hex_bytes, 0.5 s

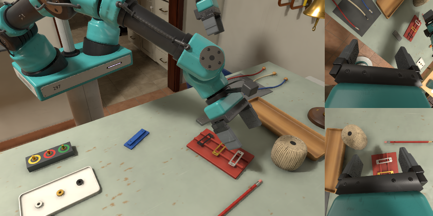R 199 388 402, 55 65 -52, -69 0 -73, 92. L 187 269 797, 35 83 -44, -41 -29 -86, 94. Camera 1289, 0 61 79, 100 0 0

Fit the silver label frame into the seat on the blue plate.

62F8619FF87A7FB79A4167FF800800800800800000
